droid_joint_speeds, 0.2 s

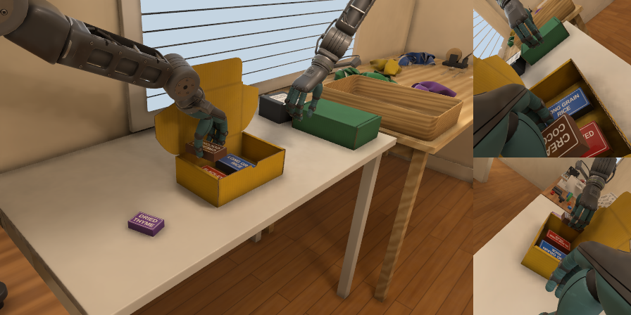R joints -45 80 -37 118 -31 7 37, 74 -278 868, 2 6 -100, 18 98 7, 29, tips 15 25 124, 21 69 125, 4 69 125, -13 69 122. L joints 32 48 -111 119 -2 -32 21, 135 58 854, 9 1 -100, -4 100 1, 45, tips 14 -16 124, 21 -76 125, 4 -77 125, -13 -77 122. Torso joints 636. Base. Camera -450 680 1271, 56 -69 -46, -77 -64 4

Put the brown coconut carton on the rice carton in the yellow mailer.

[0.01, 0.00, -0.01, 0.00, -0.01, 0.00, 0.01, 0.69, 0.000, 0.000, 0.000, 0.000, 0.000, 0.000, 0.000, 0.000, 0.000, 0.000, 0.000, 0.000, 0.11, -0.68, -0.13, -0.24, 0.24, -0.25, -0.07, 0.69, 0.000, 0.000, 0.000, 0.000, 0.000, 0.000, 0.000, 0.000, 0.000, 0.000, 0.000, 0.000, 0.001, 0.000, 0.000, 0.00]
